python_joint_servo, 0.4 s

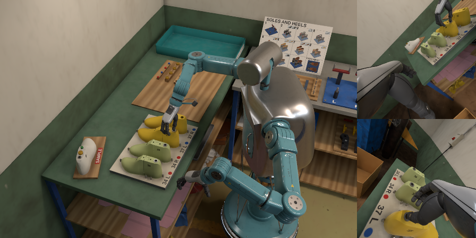R joints 93 38 -81 112 66 -65 35, 517 -69 937, 0 0 -100, 75 67 0, 26, tips 15 26 124, 24 67 126, 6 67 125. L joints 32 79 -3 122 89 -74 4, 450 350 997, 0 0 -100, -87 50 0, 96, tips 15 12 123, 21 -106 124, 4 -106 125. Torso joints 235. Base. Camera 570 1283 2246, -5 -74 -67, -100 10 -3
right.servo_j([1.627, 0.671, -1.407, 1.955, 1.155, -1.136, 0.603])
right.gripper.move(0.026)
right.move_thumb(0.015, 0.026, 0.124)
right.move_index(0.024, 0.067, 0.126)
right.move_middle(0.006, 0.067, 0.125)
left.servo_j([0.566, 1.387, -0.051, 2.121, 1.552, -1.294, 0.069])
left.gripper.move(0.096)
left.move_thumb(0.015, 0.012, 0.123)
left.move_index(0.021, -0.106, 0.124)
left.move_middle(0.004, -0.106, 0.125)
torso.move(0.235)
base.move(0.000, 0.000, 0.000)

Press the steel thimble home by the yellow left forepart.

right.servo_j([1.612, 0.672, -1.443, 1.948, 1.125, -1.097, 0.609])
right.gripper.move(0.027)
left.servo_j([0.576, 1.379, -0.064, 2.117, 1.545, -1.297, 0.068])
torso.move(0.236)
